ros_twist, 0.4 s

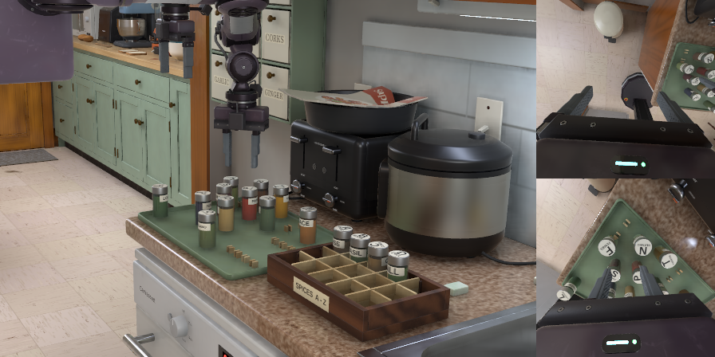R 520 -40 124, 0 0 -100, 68 -74 0, 48. L 510 243 291, 0 0 -100, 0 -100 0, 110. Base. Camera -370 -1468 527, 54 80 -25, 83 -55 1

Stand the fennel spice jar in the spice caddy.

right_twist: {linear: {x: 0.008, y: 0.117, z: -0.051}, angular: {x: -0.01, y: 0.00, z: 0.00}}
right_gripper: {position: 0.048}
left_twist: {linear: {x: 0.000, y: 0.000, z: 0.000}, angular: {x: 0.00, y: 0.00, z: 0.00}}
left_gripper: {position: 0.110}
cmd_vel: {linear: {x: 0.000, y: 0.000}, angular: {z: 0.000}}
